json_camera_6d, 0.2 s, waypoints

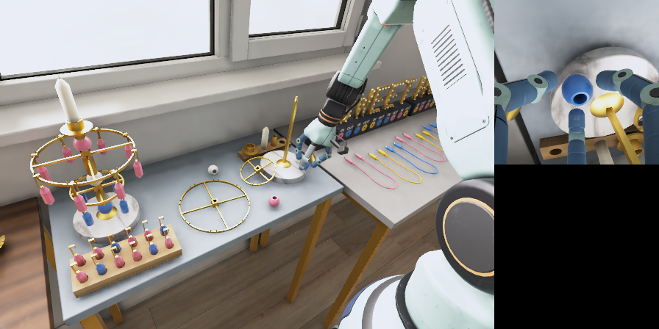R 184 -9 879, -28 75 60, -96 -20 -19, 43, tips 0 -29 147, 25 15 147, -25 15 147. Base. Camera 574, 7 -78 -62
{"arm": {"position": [0.184, -0.009, 0.879], "rotation": [0.018, 0.625, -0.781, -0.961, -0.205, -0.186], "gripper": 0.043, "thumb": [0.000, -0.029, 0.147], "index": [0.025, 0.015, 0.147], "middle": [-0.025, 0.015, 0.147]}, "base": [0.000, 0.000, 0.000]}

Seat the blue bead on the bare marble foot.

{"arm": {"position": [0.182, -0.003, 0.884], "rotation": [0.018, 0.627, -0.779, -0.961, -0.205, -0.187], "gripper": 0.032, "thumb": [0.000, -0.023, 0.147], "index": [0.020, 0.012, 0.147], "middle": [-0.020, 0.012, 0.147]}, "base": [0.000, 0.000, 0.000]}
